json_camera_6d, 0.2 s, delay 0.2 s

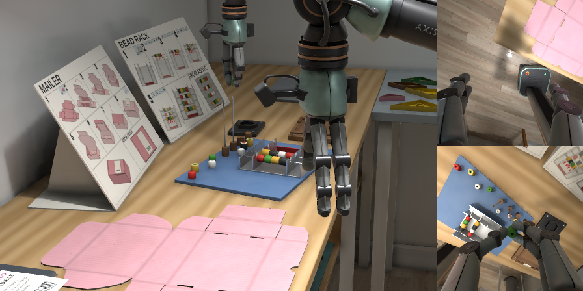R 40 -160 1757, 2 94 33, -26 -31 92, 6, tips 0 -12 145, 12 12 147, -12 11 146. L 128 44 918, 2 95 32, -8 -32 95, 126, tips 0 75 145, 12 -74 147, -12 -74 147. Base. Camera 599, -2 -95 -32
{"right": {"position": [0.040, -0.160, 1.757], "rotation": [-0.966, 0.103, -0.236, -0.257, -0.311, 0.915], "gripper": 0.006, "thumb": [0.000, -0.012, 0.145], "index": [0.012, 0.012, 0.147], "middle": [-0.012, 0.011, 0.146]}, "left": {"position": [0.128, 0.044, 0.918], "rotation": [-0.996, 0.049, -0.070, -0.082, -0.316, 0.945], "gripper": 0.126, "thumb": [0.000, 0.075, 0.145], "index": [0.012, -0.074, 0.147], "middle": [-0.012, -0.074, 0.147]}, "base": [0.000, 0.000, 0.000]}

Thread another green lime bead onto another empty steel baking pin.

{"right": {"position": [0.035, -0.134, 1.763], "rotation": [-0.968, 0.103, -0.229, -0.250, -0.301, 0.920], "gripper": 0.000, "thumb": [0.000, -0.003, 0.141], "index": [0.012, 0.003, 0.144], "middle": [-0.012, 0.008, 0.145]}, "left": {"position": [0.128, 0.044, 0.918], "rotation": [-0.996, 0.049, -0.070, -0.082, -0.316, 0.945], "gripper": 0.126, "thumb": [0.000, 0.075, 0.145], "index": [0.012, -0.074, 0.147], "middle": [-0.012, -0.074, 0.147]}, "base": [0.000, 0.000, 0.000]}
